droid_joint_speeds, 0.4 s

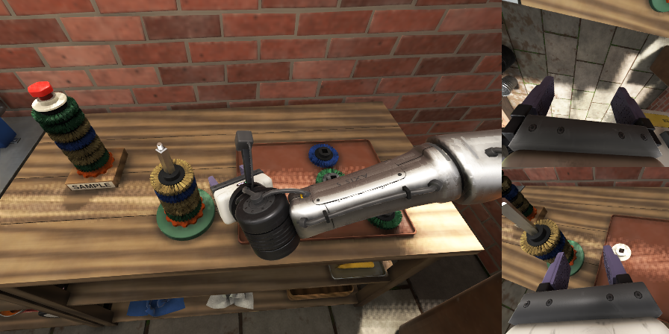R joints 107 22 -111 120 30 -65 -80, 532 18 188, 80 33 -50, 38 -93 0, 56. L joints 137 78 -100 121 118 -115 48, 330 400 346, 0 0 -100, 0 -100 0, 94. Torso joints 235. Camera 237 -5 581, 64 -4 -77, -6 -100 0

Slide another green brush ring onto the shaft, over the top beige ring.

[-0.08, 0.34, -0.16, -0.01, -0.13, -0.12, 0.13, 0.41, 0.00, 0.00, 0.00, 0.00, 0.00, 0.00, 0.00, 0.00, -0.001]
